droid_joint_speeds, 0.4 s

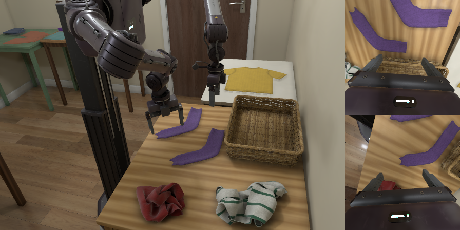R joints 84 45 -122 130 -59 -29 46, 285 -149 187, 7 4 -100, 84 54 8, 110. L joints 94 28 -125 102 -52 -2 -19, 428 102 187, 0 -8 -100, 2 100 -8, 110. Torso joints 882. Base. Camera 621 -984 820, -29 79 -54, 95 30 -8

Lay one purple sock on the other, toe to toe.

[0.03, 0.00, 0.00, 0.03, -0.02, 0.02, 0.03, 0.00, 0.03, 0.01, 0.00, 0.02, -0.01, 0.01, 0.01, 0.00, -0.080, 0.000, 0.000, 0.000]
